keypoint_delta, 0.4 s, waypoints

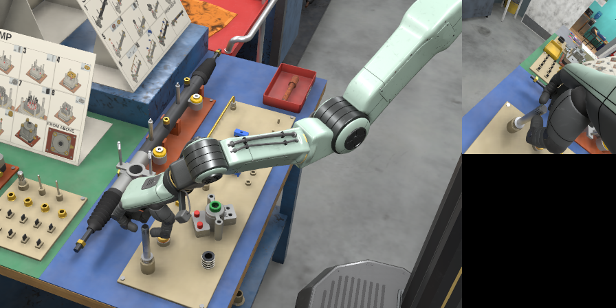R -133 1002 833, 0 100 0, -96 0 27, 13, tips 22 34 129, 23 79 130, 8 52 90, -13 49 80. Camera 2034, 3 68 74, 100 -5 0

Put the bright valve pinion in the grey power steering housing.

R500499499495500501504500498t500504500i500497500m500500500r500500500
